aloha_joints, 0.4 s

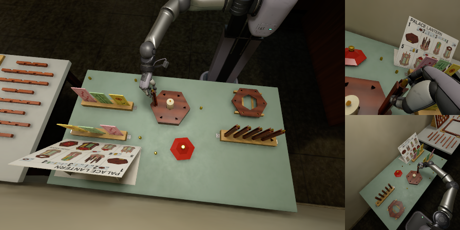R joints 84 88 88 70 -71 -43 10, 498 -532 174, 17 34 -92, 88 -48 -1, 9, tips 14 25 104, 13 54 105, 5 38 52, -9 36 47. Torso joints 768. Base. Camera 865 -401 865, -36 -3 -93, -11 99 1
[1.461, 1.527, 1.531, 1.215, -1.235, -0.743, 0.172, 0.11, 0.014, 0.025, 0.104, 0.013, 0.054, 0.105, 0.005, 0.038, 0.052, -0.009, 0.036, 0.047, 0.768, 0.000, 0.000, 0.000]

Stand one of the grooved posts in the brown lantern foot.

[1.465, 1.530, 1.532, 1.218, -1.240, -0.748, 0.176, 0.08, 0.014, 0.025, 0.104, 0.013, 0.054, 0.105, 0.005, 0.038, 0.052, -0.008, 0.036, 0.048, 0.768, 0.000, 0.000, 0.000]
